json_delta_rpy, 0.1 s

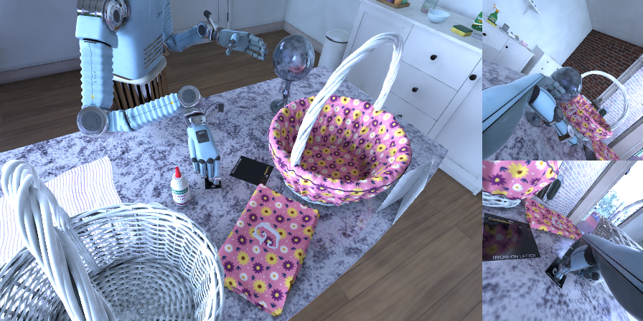R 478 -398 16, 1 -1 -100, 58 -82 1, 1, tips 17 71 127, 17 107 126, 7 69 80, -9 63 68, -21 61 60. L 454 67 205, 26 -96 -14, -97 -25 -8, 108, tips 16 -23 126, 25 -155 127, 7 -155 127, -11 -156 122, -28 -156 103. Camera 677 -944 702, -14 67 -73, 96 26 6

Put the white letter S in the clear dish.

{"right": {"grip": 0.00}}
